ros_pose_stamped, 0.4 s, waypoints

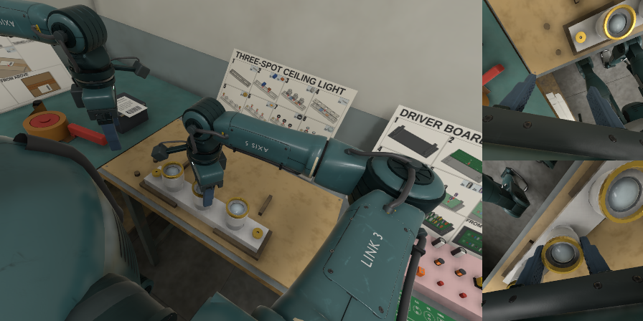R 354 -1 77, 0 0 -100, 58 81 0, 53. L 314 219 171, 0 0 -100, -60 -80 0, 80. Base. Camera 87 -194 512, 66 28 -70, 49 -86 13
right_pose: {position: {x: 0.3539, y: -0.0010, z: 0.0772}, orientation: {x: -0.307, y: -0.952, z: 0.000, w: 0.002}}
right_gripper: {position: 0.0530}
left_pose: {position: {x: 0.3141, y: 0.2192, z: 0.1711}, orientation: {x: -0.949, y: 0.317, z: -0.002, w: 0.001}}
left_gripper: {position: 0.0798}
base: {forward: 0.0000, left: 0.0000, turn_left: 0.000}

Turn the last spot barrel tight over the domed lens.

right_pose: {position: {x: 0.3539, y: -0.0010, z: 0.0772}, orientation: {x: -0.316, y: -0.949, z: 0.000, w: 0.001}}
right_gripper: {position: 0.0680}
left_pose: {position: {x: 0.3141, y: 0.2192, z: 0.1710}, orientation: {x: -0.949, y: 0.316, z: -0.002, w: 0.001}}
base: {forward: -0.0001, left: 0.0000, turn_left: 0.000}
